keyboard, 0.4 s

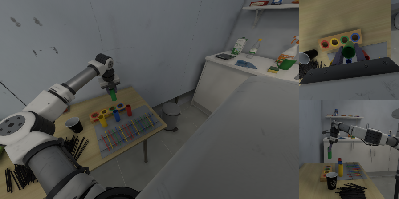R -249 387 541, -13 96 23, 85 -1 53, 33. Base. Camera 575, 0 64 77, 100 0 0

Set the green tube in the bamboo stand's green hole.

> a27 f63 s1 x11
